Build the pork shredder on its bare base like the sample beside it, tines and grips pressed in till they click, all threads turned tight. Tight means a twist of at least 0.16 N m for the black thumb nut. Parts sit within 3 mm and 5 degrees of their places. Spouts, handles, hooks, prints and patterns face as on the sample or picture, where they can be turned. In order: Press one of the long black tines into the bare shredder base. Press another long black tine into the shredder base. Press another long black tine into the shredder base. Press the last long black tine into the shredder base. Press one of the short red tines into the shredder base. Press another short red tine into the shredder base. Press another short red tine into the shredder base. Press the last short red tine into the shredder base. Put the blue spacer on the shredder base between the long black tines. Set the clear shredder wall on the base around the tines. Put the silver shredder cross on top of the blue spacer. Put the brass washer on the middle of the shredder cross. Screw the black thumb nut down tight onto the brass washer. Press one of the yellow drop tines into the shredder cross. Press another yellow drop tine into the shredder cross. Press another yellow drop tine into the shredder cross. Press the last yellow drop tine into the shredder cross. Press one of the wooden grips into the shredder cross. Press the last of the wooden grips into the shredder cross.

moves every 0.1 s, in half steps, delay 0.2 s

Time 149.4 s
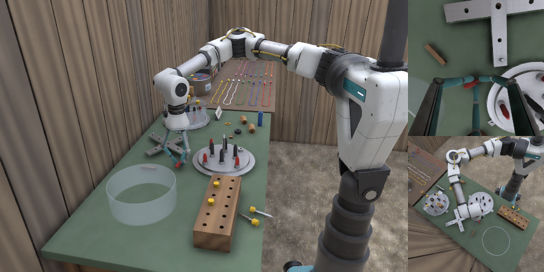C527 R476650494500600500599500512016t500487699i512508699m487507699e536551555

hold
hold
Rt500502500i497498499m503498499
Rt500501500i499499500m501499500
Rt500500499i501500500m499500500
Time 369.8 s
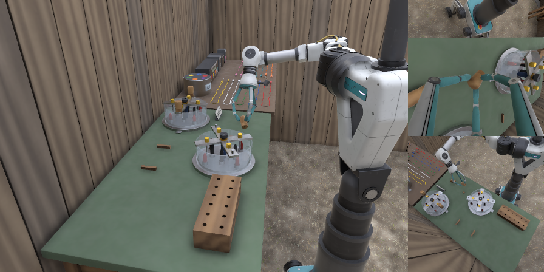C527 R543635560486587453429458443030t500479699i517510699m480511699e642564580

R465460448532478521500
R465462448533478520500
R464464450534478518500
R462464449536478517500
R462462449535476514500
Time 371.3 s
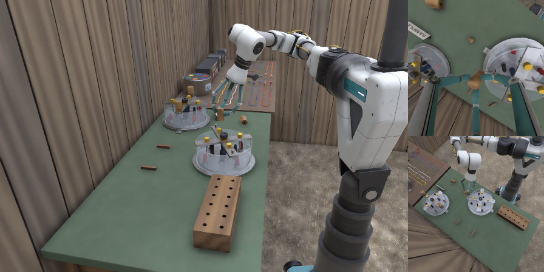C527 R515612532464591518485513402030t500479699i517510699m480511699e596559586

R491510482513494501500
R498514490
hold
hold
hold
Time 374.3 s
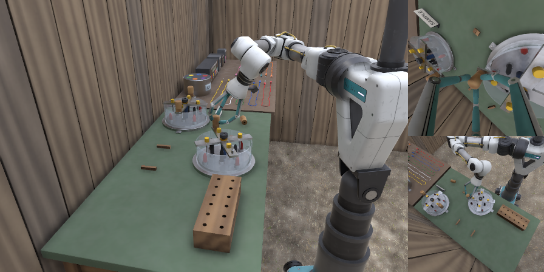C527 R512619529455584530487527405030t500478699i517510699m480511699e587560585

Rt500497500i503502500m498501500
Rt500496500i505503500m497502500
Rt500496500
Ri503502500
Ri502501501
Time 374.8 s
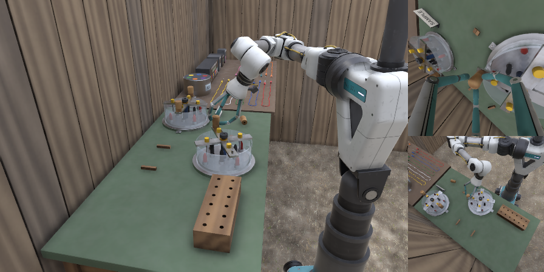C527 R512619529455584530487527405038t500474699i521512699m477513699e587560585

Rt500499501
R501496498497500496500
R500494500493500490500
R496490503489500482500
R494488504485500475500
R492486503481500469500
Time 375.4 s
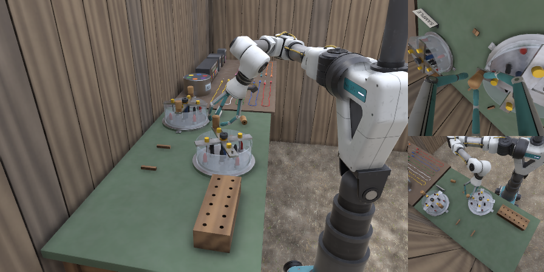C527 R512619529457586528488526404045t500471700i525514700m476514699e587560585

R491486505478500466500
R491486505477500465500
R491488505477500465500
R492488503478500468500
R492490503480500471500e480498495
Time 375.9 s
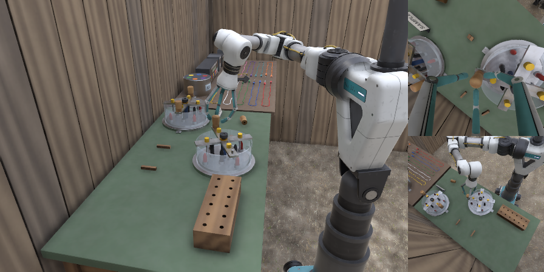C527 R512618529478596515493514401045t500471700i525514700m476514699e585560584

R495492502484500477500e486492498
R497492501490500484500e489496495
R500494500495500491500
hold
hold
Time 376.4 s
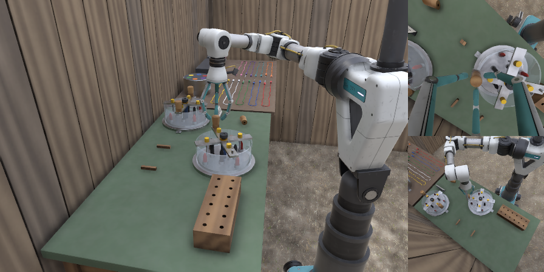C527 R511616529499600501494500400045t500471700i525514700m476514699e580559583

Rt500504500i497499500m502499501
Rt500506500i495497500m504498501
Rt500506500m504498500
Rt500506500i496497500m505497500
Rt500506500i495497500m505497500
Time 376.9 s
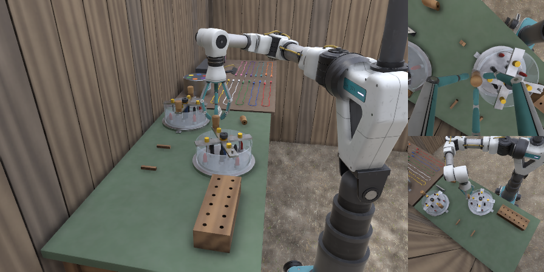C527 R511616530500600500494500400039t500475700i522513700m477513700e580559583

Rt500506500m505497500
Rt500506500i495498500m505497500
Rt500505498i494497498m507496497
Rt500513495i483490493m517490493
Rt500520492i474484488m527484488
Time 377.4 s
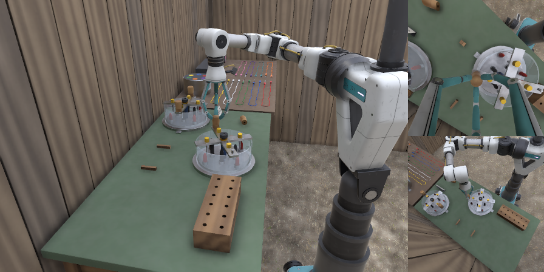C527 R511616530500600500494500400026t500482700i517510700m482511700e580559583

Rt500522491i472484487m528483487
R502502496t500521492m528483487
R502506496
R503510499t500519493
R503514499t500520493
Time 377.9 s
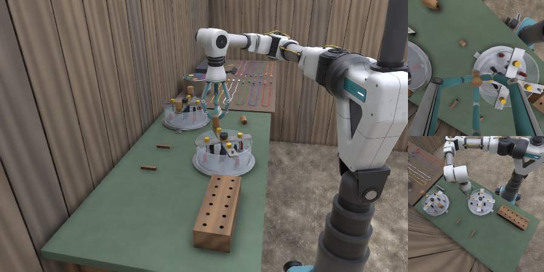C527 R511616530500600500494500400022t500485698i516509699m484510699e580559583

R503518499
R501520498
R501520498
hold
hold
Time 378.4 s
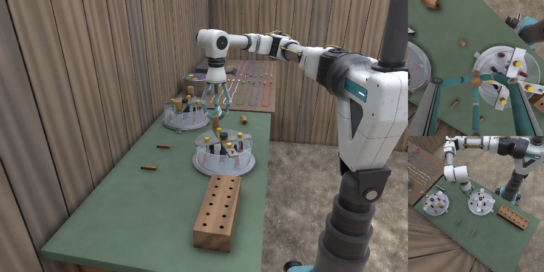C527 R511617530499600500494500400022t500483699i516508698m484509699e580559583

R501508498
R503502499
R507500499498504499500
R513500500500510500500
R522500501500518500500
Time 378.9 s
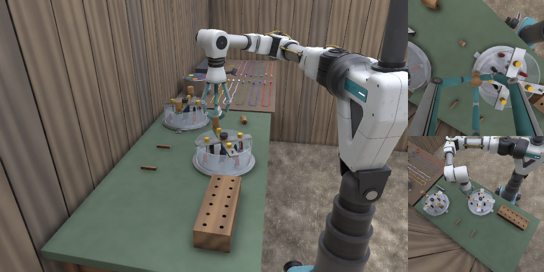C527 R511617530500600500494500400022t500484699i516508698m484509699e580560583

R528500502500524500500
R530500501500530500500
R533500500500532500500
R532500497501532498500
R532500497501532498500
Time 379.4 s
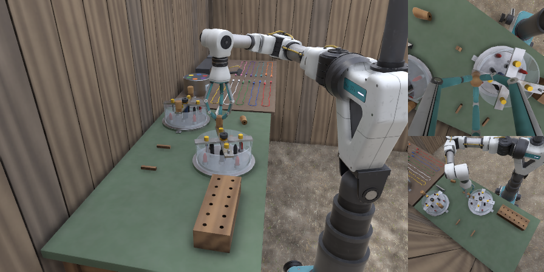C527 R515617530499600500478500402022t500484699i516508698m484509699e584560584

R531500495500532500500
R531500495500530500500
R527500495500524500500
R520500496498518499500
hold
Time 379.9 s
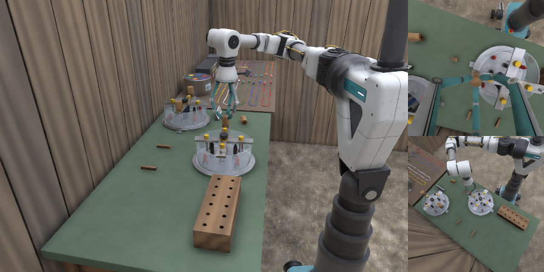C527 R522617530499600500456500410022t500484699i516508698m484509699e589560585

hold
R504500497501502498500
hold
hold
R504498497500500500500
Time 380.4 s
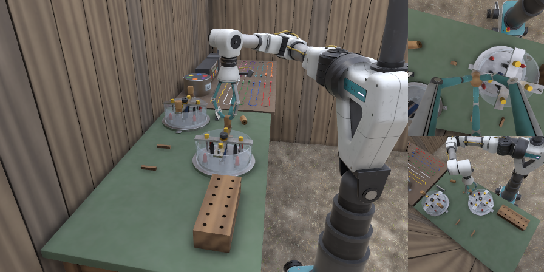C527 R523617530500600500451500413022t500484699i516508698m484509699e591560585

Rt500516494i480489492m521488492
Rt500506498i493496498m507496498
R501498498t500499500i501500500m499500500
Rt500499500i501500500m499500500
Rt500498500i501501500m499501500
Rt500498500i501501500m499501500
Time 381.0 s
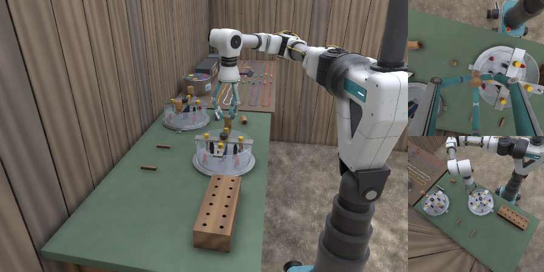C527 R523617530500600500451500413026t500482699i517509699m482510699e590560585

Rt500495500i504503500m496502500
Rt500495500i504503500m496502500
Rt500496500
hold
hold
hold
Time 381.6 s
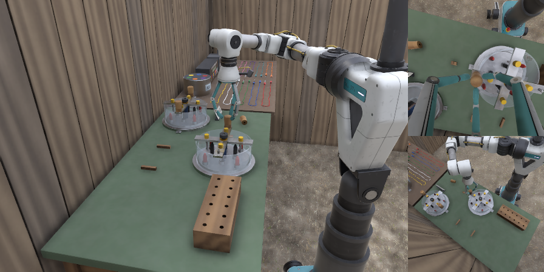C527 R523617530500600500451500413038t500475699i522512699m478513699e590560585

R504482497t500496500i503502500m497502500
R504466500
R507456510497502501500
R511458525491506500500
R518478552483510499500
R526502576478514496500
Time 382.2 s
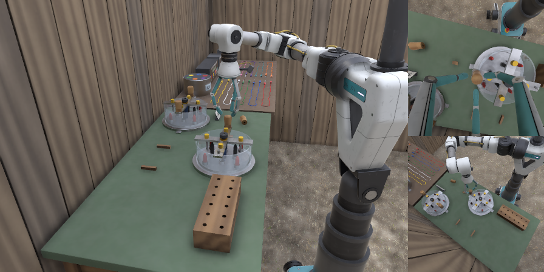C527 R524612531500600499450499413045t500471699i525514699m475515699e590559585

R534526597471518495500e618510506
R538536608468520494500
R539540615466520493500
R540542618466520493500
R540542618467520491500
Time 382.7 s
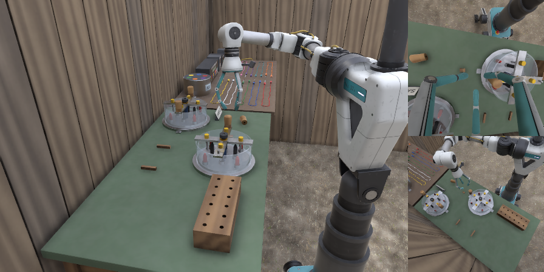C527 R530614548502598479440484421045t500471699i525514699m475515699e610560586

R540542618467520489500e537506495
R541544616467520489500
R539544615468520487500
R541544616467520485500
R540542613469518486500
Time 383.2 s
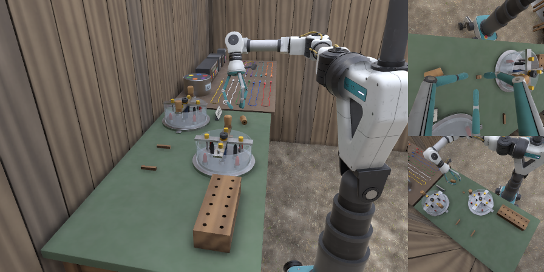C527 R539624573504588453428470438045t500471699i525514699m475515699e623561585

R536542603471516487500
R531540585476512489500
R520536556486508491500
R513532528494504495500
R507520508
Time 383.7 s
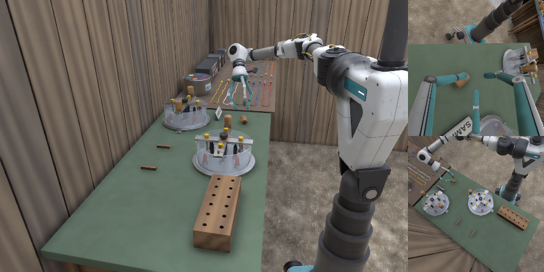C527 R547633594505574433418465455045t500471699i525514699m475515699e614561586

hold
R502500496
R502498496
hold
R502498496
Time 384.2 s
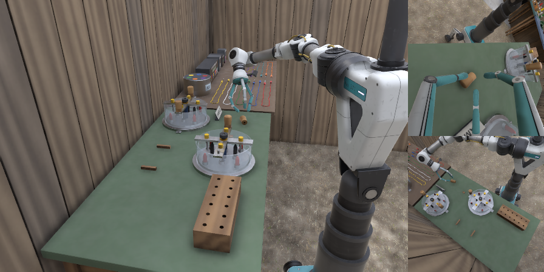C527 R547637597506573432417466456045t500471699i525514699m475515699e610562587

R502508496
R502522496
R504536497
R504544497
R502542496
R502534496
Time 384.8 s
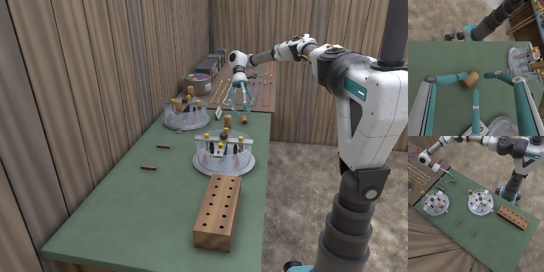C527 R547642597506573432417466456045t500471699i525514699m475515699e608563587

R502526496
R504518497
R504510497
hold
R502498496
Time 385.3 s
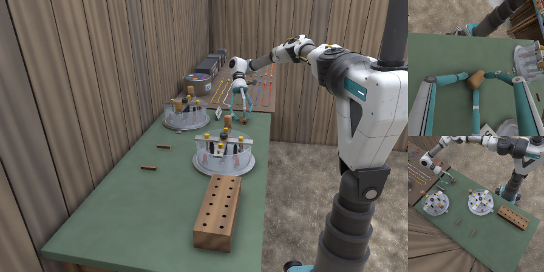C527 R547649597506573432417466456045t500471699i525514699m475515699e605563587

Rt500501500i499499500m502499500
Rt500507500i494496500m507496500
R502498496t500500501i499499500m502499500
Rt500505499i493496498m507496498
Rt500503500i497499500m503498500
Ri501501501
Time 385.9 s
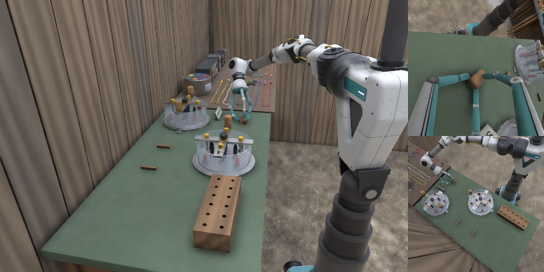C527 R547649597506573432417466456038t500474699i522512699m479512699e605564587

Rt500499500i500500501m501500500
Rt500503499i493496498m506496498
Rt500505498i492495497m508495497
Rt500506499i491496498m508495498
Ri492496498
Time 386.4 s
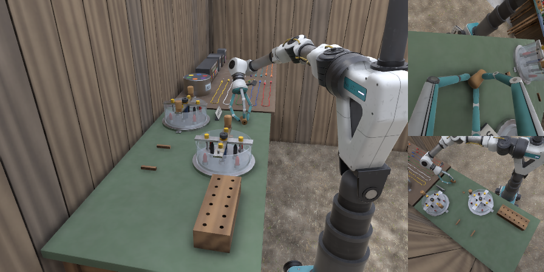C527 R547649597506573432417466456032t500477699i520511699m482511699e605564587

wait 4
R503496495
hold
hold
hold
R503480495
R504460495
R504428495i495497499e513498500
R502400496t500504499i501500500m504496498e518498499
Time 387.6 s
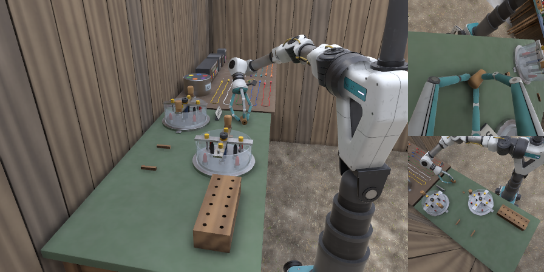C527 R547648597506573432417466456030t500477699i517510698m483511699e606563587

R502380496e517498501
R502372496m503495498e511496501
R503388493i499499500e504496500
R503410493499500502500
R503426493t500506499i496498500m505494499
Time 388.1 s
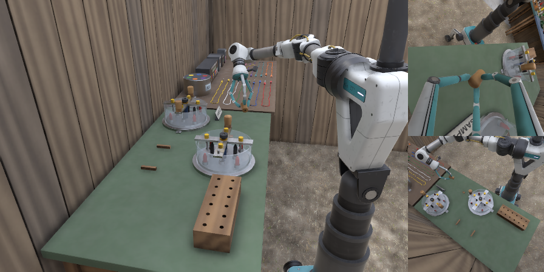C527 R547628597505574433417466456030t500477699i519510698m483511699e612562586

R501430489501498503500t500507498i495497499m506493498
R494424466505494509500t500506498i497498499m505494498e512460497
R488416439508490517500t500504499i499499500
R483426413515486525500m505494498
R477446392519482531500t500505499
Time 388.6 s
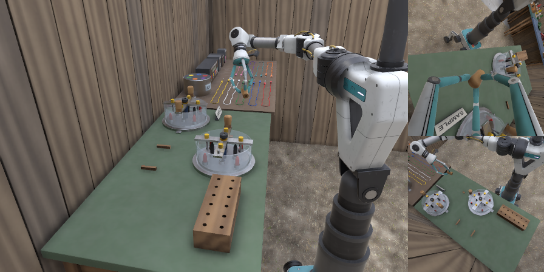C527 R546609594504575434419464454029t500478699i517510699m482511699e617556586

R474472384520480533500m504494499e562496489
R474486380520478533500m505494498e551504491
R473494382522478534500t500507499i497498499m506493498e546508491
R474496380522478532500t500507498m507493497e535508492
R473496382523478531500e525504494
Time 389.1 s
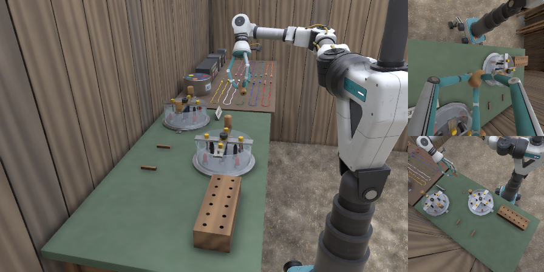C527 R540601571495584446436456437029t500478699i518510699m482510699e630554583

R474494380524476529500e510506498
R473496382526476530500e496506500
R474496380527474528500t500504500i500499500m504494499e487508505
R474496380528474526500e470504508
R474496380528474524500t500505499e448506511
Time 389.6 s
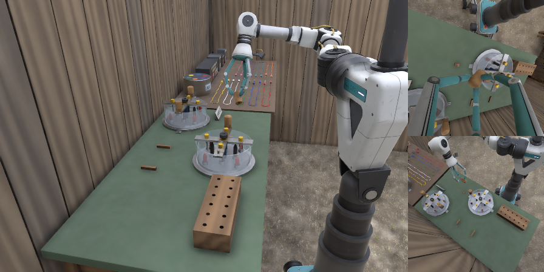C527 R534601549484590460456457421029t500478699i518510699m483510699e632555583

R474496380529474522500
R474496380529474522500
R474498380530474521500
R474498380531474519500
R474498380534474518500
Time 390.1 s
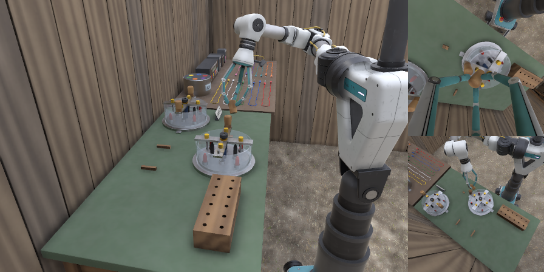C527 R527601525474594477480471406029t500478699i518510699m482510699e618556586

R472498379534474518500
R472498379534474516500e289502446
R474498380533474513500e288494419
R473500382534474512500e297484395
R476506385534476512500e321468382
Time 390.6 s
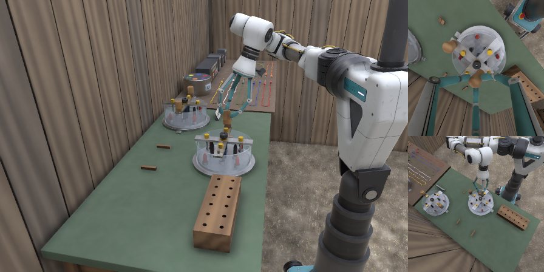C527 R519602500464593495502495400029t500478699i518510699m482510699e577559582

R480526400529480509500e370452395
R487548423523484506500e413464417
R494556455514490502500e456490457
R499550479
R503532495502498501500
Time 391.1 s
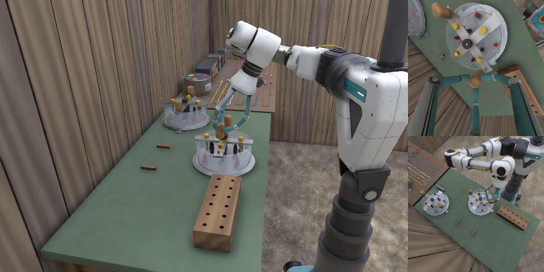C527 R513607477457589511519521404029t500478699i518510699m482510699e536551556

hold
hold
hold
R502504496498500504500
R500508496497500507500
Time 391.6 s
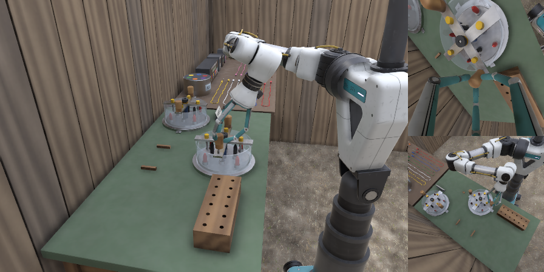C527 R513613476456589512520523405029t500478699i518510699m482510699e535553555

R502512496
R502512496500500504500
R502512496
R502512496
R503512499
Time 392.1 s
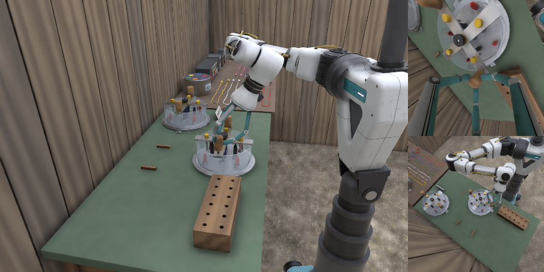C527 R512615476453588511519522404029t500478699i518510699m482510699e535554555

R503514499i498500499m507494497
Rt500506498i497499499m508495497
Rt500504499i498500500m506496498
Rt500504499
hold
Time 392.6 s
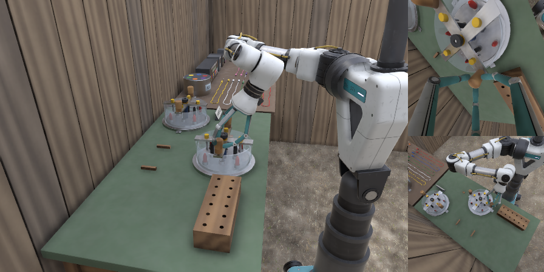C527 R512618476453587511519523405029t500478699i519510699m482509699e535556555

Ri498499499
hold
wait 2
R504500497t500508498i492495498m509492497
Rm509493497
Rt500502499i498499499m503498499
